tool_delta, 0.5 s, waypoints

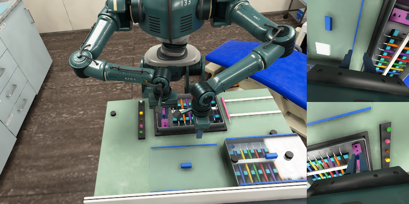R -14 729 611, -1 100 0, -100 -1 -3, 11. L 117 719 515, 0 100 1, -2 -1 100, 34. Base. Camera 1647, -6 72 69, 100 8 0

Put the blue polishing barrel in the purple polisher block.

R501499514500501500489 L552400502501501501500
